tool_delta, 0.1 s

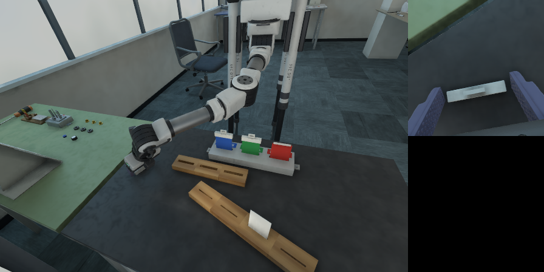R -282 504 486, -39 85 35, 67 0 74, 80. Base. Camera 523, -6 62 78, 100 9 0

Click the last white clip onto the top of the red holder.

R500500500500500500479 B500500500
